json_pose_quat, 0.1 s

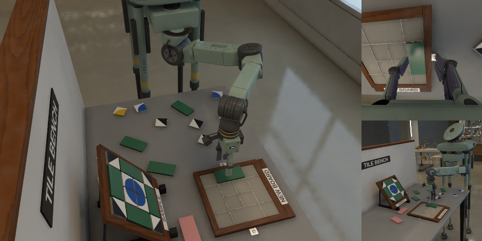R 810 -7 61, 6 0 -100, -99 13 -6, 63. Base. Camera 1384 -358 885, -69 23 -69, 31 95 0
{"arm": {"position": [0.810, -0.007, 0.061], "rotation": [0.025, -0.658, 0.752, -0.020], "gripper": 0.063}, "base": [0.000, 0.000, 0.000]}

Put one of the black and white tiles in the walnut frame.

{"arm": {"position": [0.776, -0.029, 0.072], "rotation": [0.068, -0.618, 0.781, -0.059]}}
